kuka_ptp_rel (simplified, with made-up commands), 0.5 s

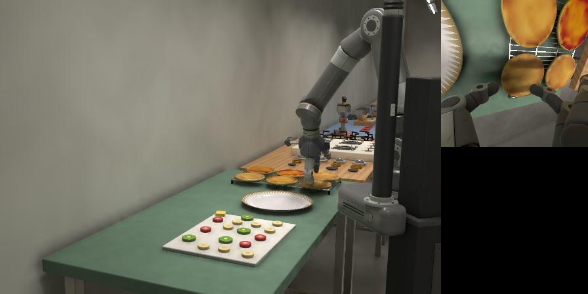R joints -22 10 -3 130 -42 39 75, 501 68 72, 26 -22 -94, 71 -61 35, 60, tips 0 -43 167, 30 125 157, 0 40 169, -30 125 157. Torso joints 666. Base. Camera -1219 970 510, 94 -29 -17, -29 -96 1

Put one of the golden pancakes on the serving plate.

PTP_REL {A1 -0.21, A2 2.46, A3 -0.53, A4 0.29, A5 -1.08, A6 -2.93, A7 2.94}
GRIP(59.5)
